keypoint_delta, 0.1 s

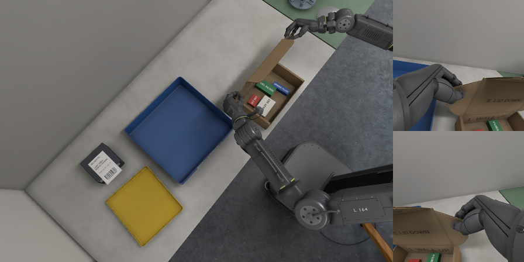R 372 951 645, -65 57 -50, -61 0 79, 0, tips 13 32 104, 17 44 104, 3 43 106, -10 44 103, -23 40 92. L 163 951 399, 40 58 71, 87 0 -49, 0, tips 13 -33 104, 18 -44 105, 3 -45 105, -10 -46 102, -23 -41 91. Base. Camera 1986, 1 96 26, 100 -1 0

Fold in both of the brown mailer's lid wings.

R512500482485499516485500527t502514495i500495498m500494497r500498499l500501500 L524500490473500515470500509t502487495i499506497m501505498r501503499l500500500 B500500500
